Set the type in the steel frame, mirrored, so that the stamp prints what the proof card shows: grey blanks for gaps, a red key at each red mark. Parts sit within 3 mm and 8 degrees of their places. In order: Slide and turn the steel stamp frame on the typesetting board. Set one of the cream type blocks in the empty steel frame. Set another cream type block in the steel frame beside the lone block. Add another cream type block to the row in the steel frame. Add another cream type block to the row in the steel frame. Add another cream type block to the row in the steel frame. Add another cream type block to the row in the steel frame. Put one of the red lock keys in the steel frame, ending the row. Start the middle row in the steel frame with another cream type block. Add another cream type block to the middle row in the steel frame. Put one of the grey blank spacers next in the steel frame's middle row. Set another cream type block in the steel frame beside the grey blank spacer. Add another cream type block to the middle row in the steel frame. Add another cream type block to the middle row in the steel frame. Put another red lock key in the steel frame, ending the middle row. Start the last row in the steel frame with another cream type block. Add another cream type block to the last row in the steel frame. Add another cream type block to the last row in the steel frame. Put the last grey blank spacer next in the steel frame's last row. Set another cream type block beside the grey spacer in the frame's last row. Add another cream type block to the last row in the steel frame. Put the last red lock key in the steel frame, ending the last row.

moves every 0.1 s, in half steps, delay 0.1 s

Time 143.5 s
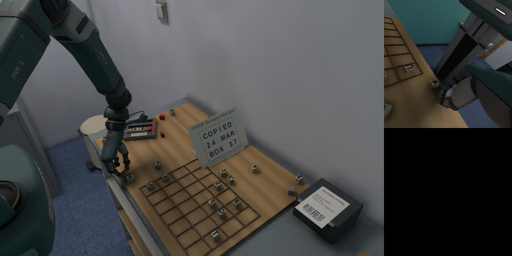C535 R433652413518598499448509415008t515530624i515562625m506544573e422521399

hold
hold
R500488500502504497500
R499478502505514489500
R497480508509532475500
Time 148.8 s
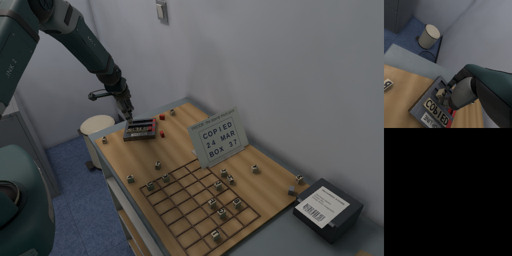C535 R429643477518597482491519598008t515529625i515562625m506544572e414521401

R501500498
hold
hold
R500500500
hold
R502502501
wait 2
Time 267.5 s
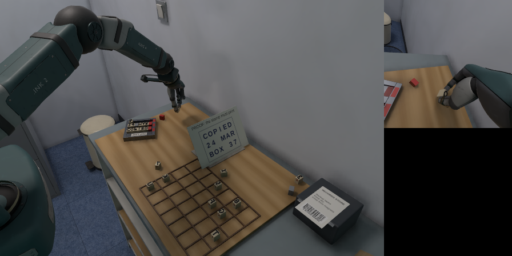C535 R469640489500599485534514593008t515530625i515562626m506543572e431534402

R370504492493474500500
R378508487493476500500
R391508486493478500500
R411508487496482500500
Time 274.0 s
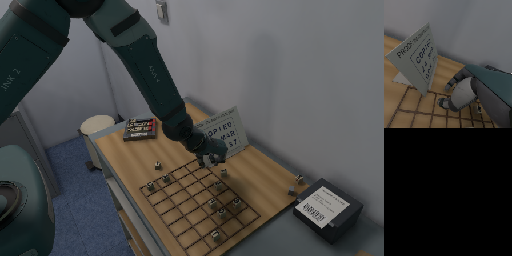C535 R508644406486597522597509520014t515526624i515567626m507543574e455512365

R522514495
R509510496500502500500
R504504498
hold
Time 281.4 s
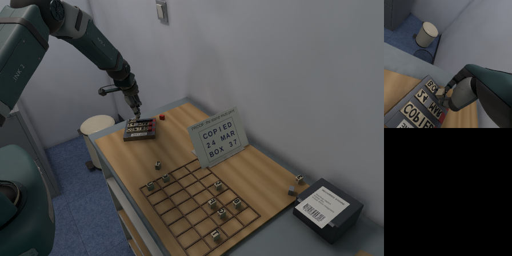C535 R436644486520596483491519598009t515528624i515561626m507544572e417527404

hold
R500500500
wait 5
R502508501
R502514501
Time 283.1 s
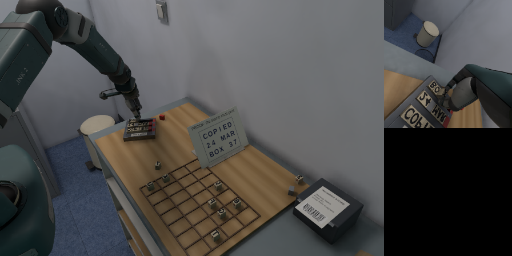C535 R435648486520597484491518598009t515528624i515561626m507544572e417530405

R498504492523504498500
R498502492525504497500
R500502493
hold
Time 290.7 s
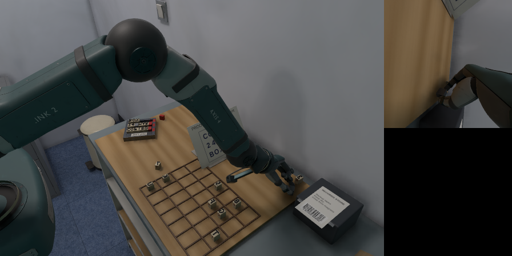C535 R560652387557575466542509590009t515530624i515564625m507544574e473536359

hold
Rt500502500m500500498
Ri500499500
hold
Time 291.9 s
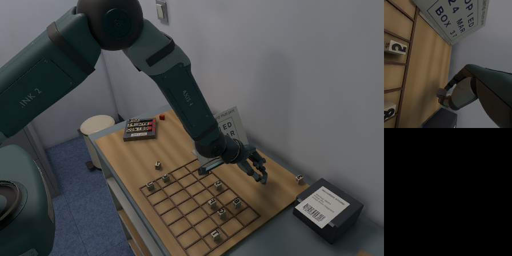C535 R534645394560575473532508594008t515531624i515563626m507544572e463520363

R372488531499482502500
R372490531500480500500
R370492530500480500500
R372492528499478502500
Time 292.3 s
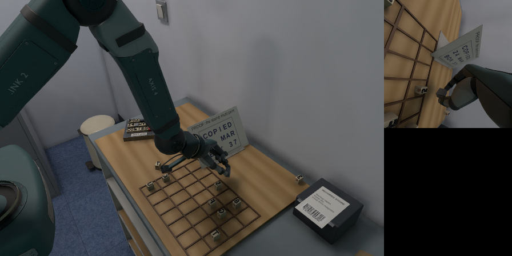C535 R508642400563575481519509598008t515531624i515563626m507544572e453512368

R373492529499476502500
R371494533500474500500
R371500537502472501500
R375502545502470501500
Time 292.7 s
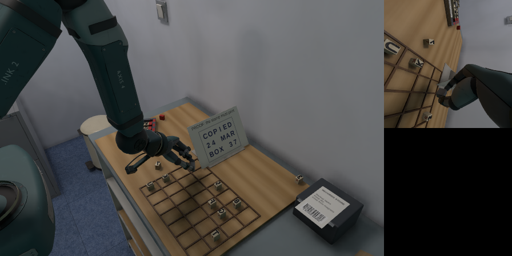C535 R482641407566575493501509600008t515531624i515563626m507544572e443509375

R382508556499468502500
R388512569499466502500
R397518582500466500500
R409522592502468501500
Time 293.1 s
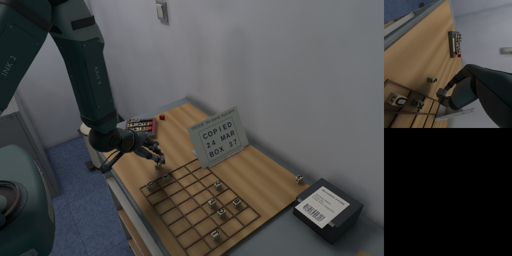C535 R457643423565575510475509596008t515531624i515563626m507544572e432510385

R425526590502474501500
R444524583502478501500
R461526565500484500500
R478526543
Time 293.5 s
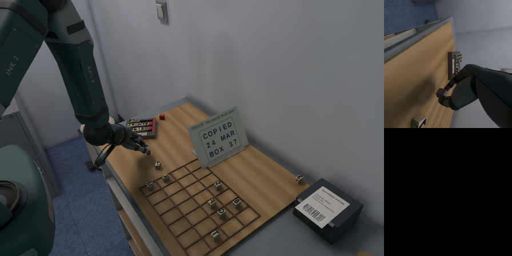C535 R448649438564575519462509592008t515531624i515563626m507544572e425515394

R488522523
R494518510
R496512502501500503500
R497506501499504506500
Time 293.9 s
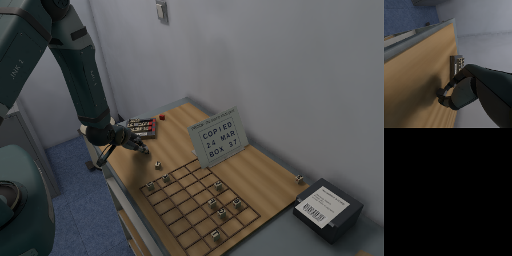C535 R447652440563576519462509592008t515531624i515563626m507544572e424519397

R499502502494512517500
R501498503490526531500
R502496504488538542500
R501496506491550549500
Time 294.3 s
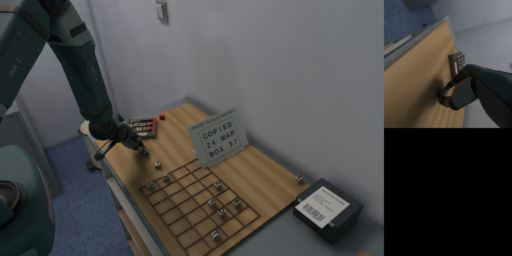C535 R446652440549587505476508597008t515531624i515563626m507544572e424516394

R500498504494556548500
R500498504497556543500
R499498502499548535500
R499498502503538525500
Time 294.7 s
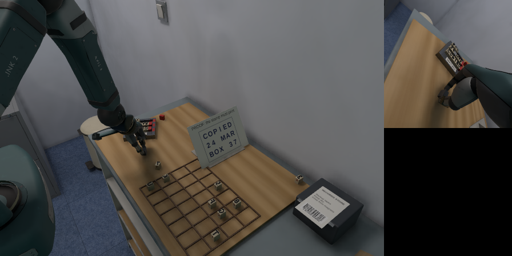C535 R445652440518598489512509599008t515531624i515563626m507544572e425514392

R500498500504526517500
R500496500504516509500
R500482504500506504500
R500460514
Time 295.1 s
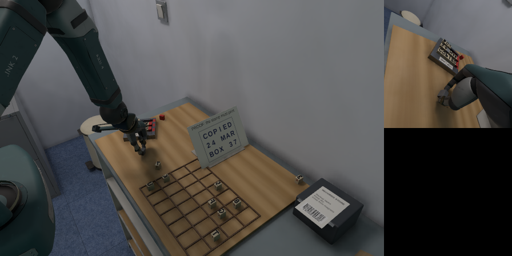C535 R444651440508599489524509597008t515531624i515563626m507544572e425513391

R498450541497492498500
R496454578493482496500
R492470611490476496500
R485484625490476496500
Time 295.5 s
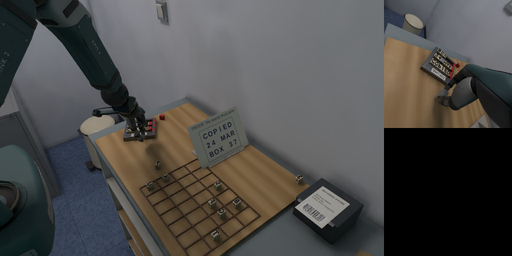C535 R443642458512598485512514598008t515531624i515563626m507544572e422511391

R479496624492476495500
R478502614493478496500
R477504597495482497500
R479504574498486499500
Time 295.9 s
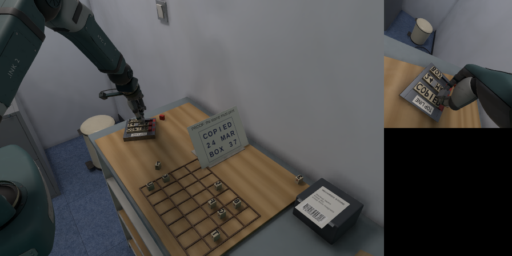C535 R440642478516597481499519598008t515531624i515563626m507544572e419522400

R486504548501492498500
hold
hold
hold
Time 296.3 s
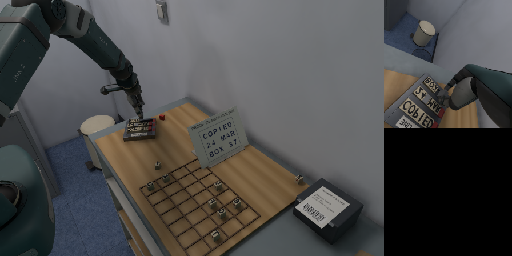C535 R438643484518597482496519598008t515531624i515563626m507544572e418526403

hold
R500502507
R500506512
R501506510
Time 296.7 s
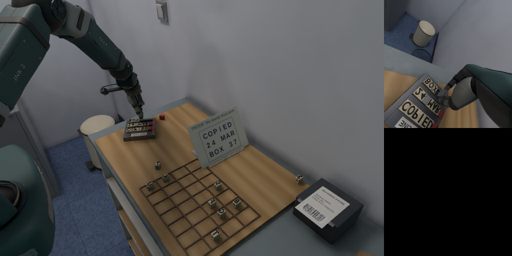C535 R438643486518597482496519598008t515531624i515563626m507544572e418527403

hold
R503500499
hold
hold
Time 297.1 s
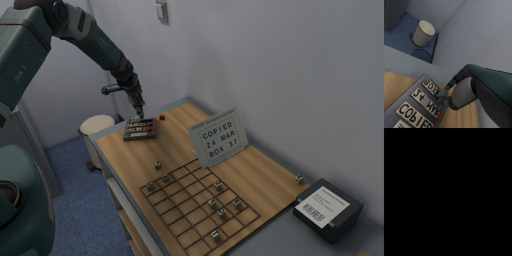C535 R439644486518597482496519598008t515531624i515563626m507544572e418527404

hold
R497506501494494499500
R496514500492490497500
R494518499491492499500
R494514499
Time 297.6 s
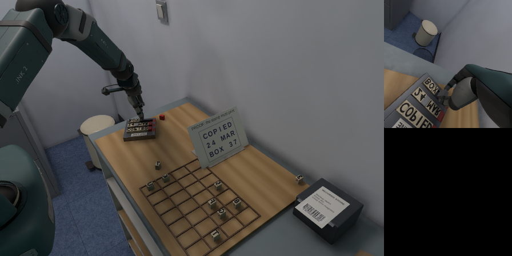C535 R438646486519596480492522597008t515531624i515563626m507544572e418530405

R494510501497500501500
R496508500
R498504503
hold
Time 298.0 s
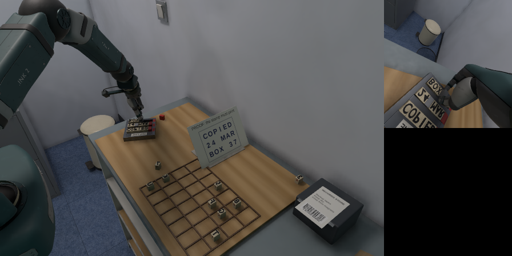C535 R437648486519596478491524597008t515531624i515563626m507544572e418531406

R498502499508500498500
R497504493518502497500
R496504491525502494500
R496504491525502494500
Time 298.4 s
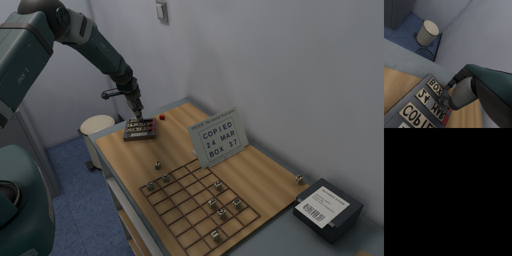C535 R437648486520597485492517598008t515531624i515563626m507544572e417529405

R497502493517500496500
hold
hold
hold
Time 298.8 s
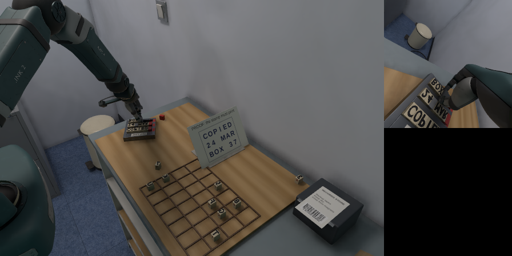C535 R436649485523597495493507599008t515531624i515563626m507544572e417527404

Rt500501500i500499500
Rt499500500i500499500
Rt500498500i500502500
Rt500496500i500504500
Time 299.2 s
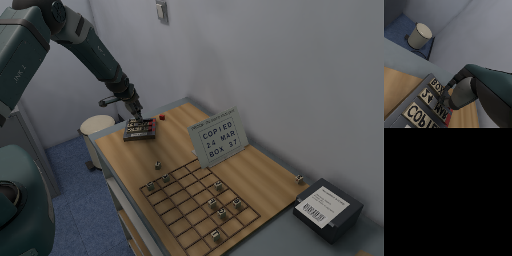C535 R436649485523597495493507599008t515531624i515564626m507544572e417527404

hold
Rt500496500
R501500498
Rt500495501
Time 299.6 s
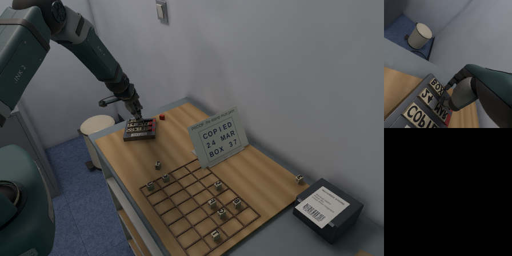C535 R436649485523597495493507599011t515530623i515568626m507544572e417527404

hold
Rt500494501
Rt500494501
Rt500493501
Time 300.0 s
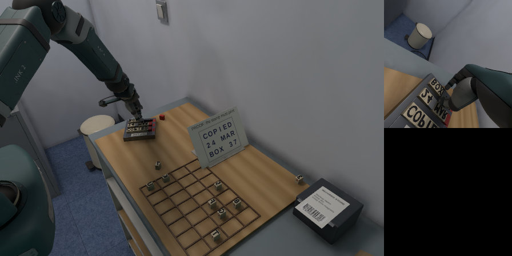C535 R436649485523597495493507599011t515529624i515568626m507544572e417527404

Rt500493501
R501492494t500491501i500501500
R503478488t500490501
R507470462500504500500t500490501
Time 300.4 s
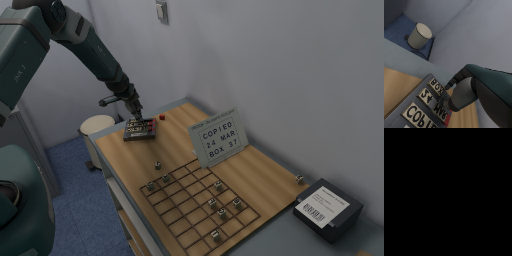C535 R437647485523597495493507599014t515527624i515568626m507544572e417525403

R515472427500506500500t500496501i500501500m500500501
R526474398500510500500t500503500
R534478382500512500500t500505500m500500502
R540482376498514499500
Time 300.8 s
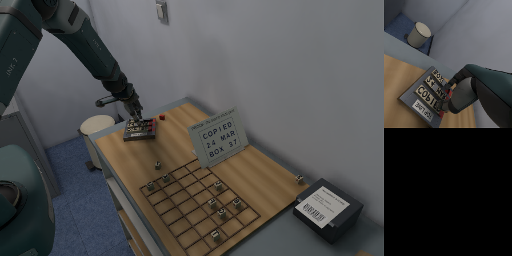C535 R440642469522597494498507600020t515522625i515569626m507544572e419513394

R542484373498514499500
R544484374499516497500m499500501
R545484372499518497500
R549486373498520499500
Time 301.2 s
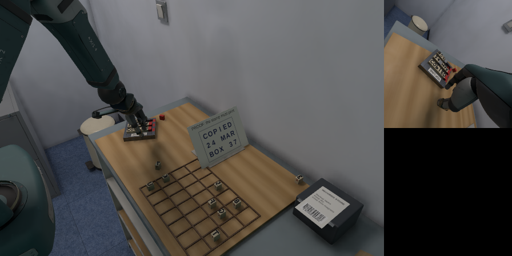C535 R448638443523597492509506599017t515525625i515569626m506543574e423503382

R556488377498522499500
R568488384497526498500
R583490394498528496500
R603496411498530496500
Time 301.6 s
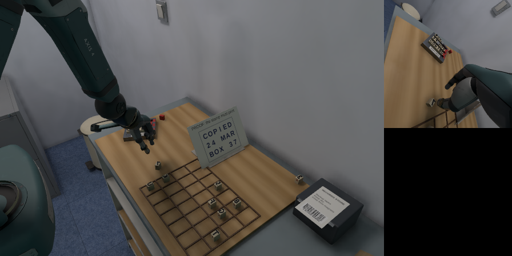C535 R461635416522597487528507596017t515525625i515569626m506543574e429498371

R620502433498530496500
R632506455497528498500
R640506469498526496500
R641508478499522497500
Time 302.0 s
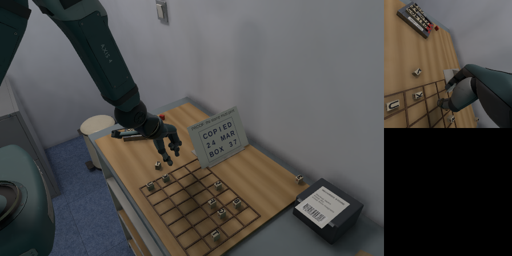C535 R482636406520596482544507589017t515525625i515569626m506543574e440501366

R641510482499520497500
R641512487499518497500
R641512487499516497500
R641512487499514497500
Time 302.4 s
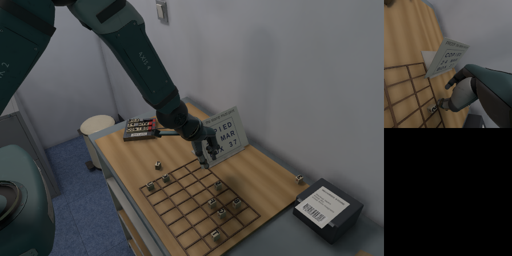C535 R510638403519596479557507582017t515525625i515569626m506543574e452509364

R639514486499512497500
R640514484499512497500
R638514483499512497500
R633514484499510497500
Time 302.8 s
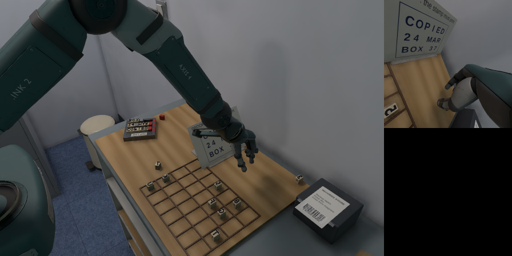C535 R538641400517596476564508576017t515525625i515569626m506543574e464522362

R624516486499510497500
R606514489499508497500
R584514494499506497500
R559512497
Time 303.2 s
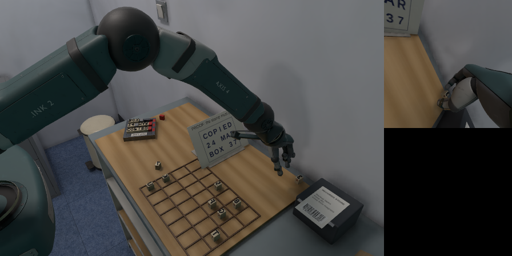C535 R561644397516595474569508572017t515525625i515569626m506543574e473537361

R536512499
R519508500
R507506500
R503502499
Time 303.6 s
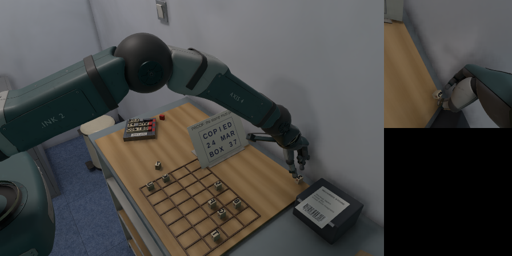C535 R568646397516595474570508571017t515525625i515569626m506543574e475542361

hold
hold
hold
R504504498507512504500
R507508497512522510500
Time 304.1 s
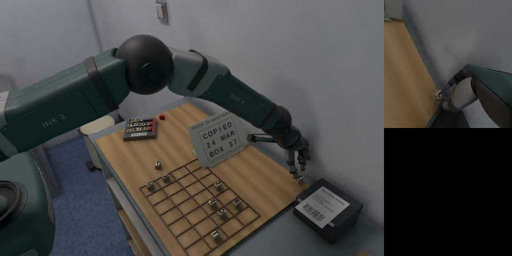C535 R569647397515596475572507569017t515525625i515569626m506543574e475543361

R510516495516528512500
R510522495514528511500
R505528496509518508500
R501526498
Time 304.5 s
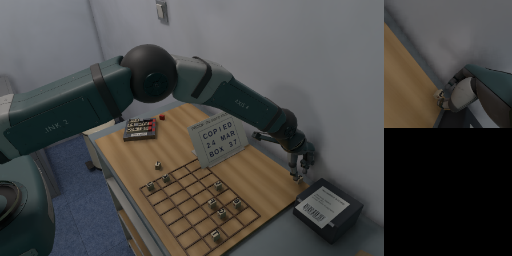C535 R570650396504598482582507557017t515525625i515569626m506543574e477549360

R500516500
hold
hold
hold
Rt500506500i500493500
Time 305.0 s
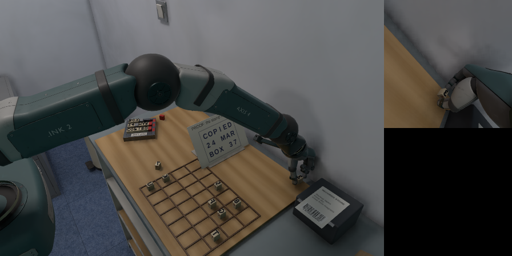C535 R570653396503598482582507556017t515525625i515569626m506543574e477550360

hold
Rt500506500i500492500
Rt500505500i501492500
Rt500501499i500497499
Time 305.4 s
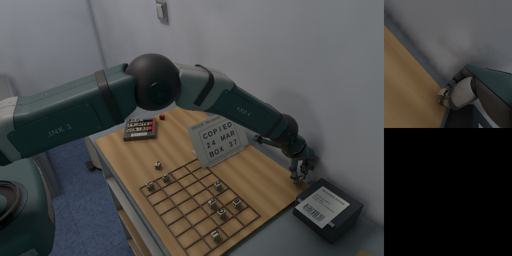C535 R570653396503598482582507556008t515530625i515562627m506543574e477550360

Rt500502499i500496498m500500499
Rm500500498
Ri500498499
hold
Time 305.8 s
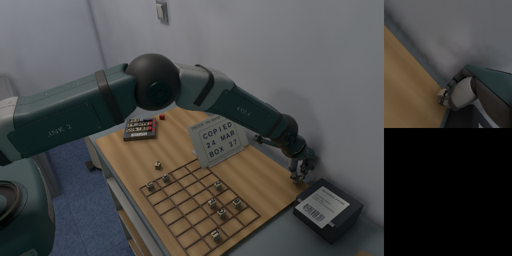C535 R570653396503598482582507556009t515529625i515561625m506544573e477550360

hold
R494484499502502501500
R482470498504506505500
R451464502507516511500
R418470510512524519500
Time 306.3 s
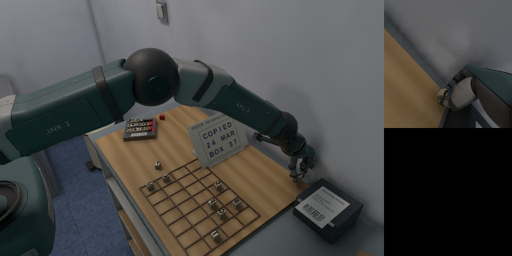C535 R565649396499599485585509552009t515529625i515561625m506544573e476543360

R391476519515534526500
R379482523518542532500
R374486525517552537500
R372488524515558540500
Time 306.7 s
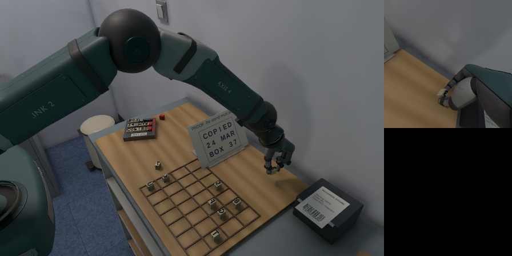C535 R541644401477597501594522528008t515529625i515561625m506544572e468527362

R370488523511564542500
R370490520506572544500
R369492517501578543500
R367494516495580542500
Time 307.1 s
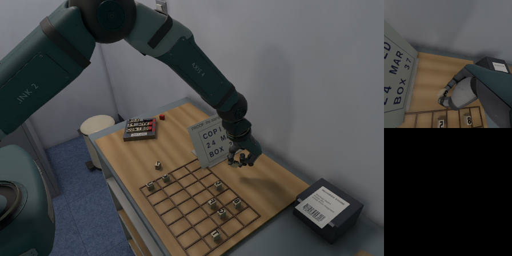C535 R517642406457588521588545490008t515529625i515562625m506544572e459517365

R366496518487582539500
R364498521479584537500
R364500526471584531500
R365500531461582525500
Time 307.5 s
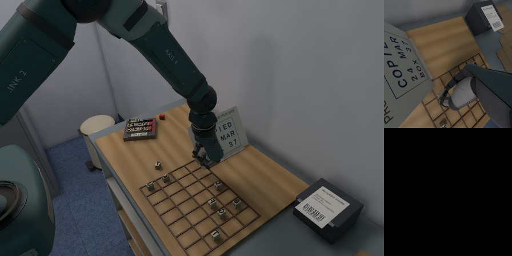C535 R489641410454579540553561441008t515529625i515562625m506544572e450512372

R368504545453578518500
R377508557448570508500
R387514571447558498500
R403518579449546491500
